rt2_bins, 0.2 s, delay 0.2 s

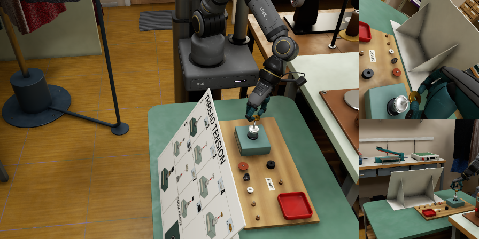R 510 68 123, -1 0 -100, 56 -83 0, 9, tips 14 23 91, 15 53 92, 5 37 54. Base. Camera 1277 -230 840, -74 7 -67, 11 99 -2

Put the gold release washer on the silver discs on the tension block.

0 128 128 123 128 128 128 255 128 128 128 128 128 128 128 128 128 128 128 128
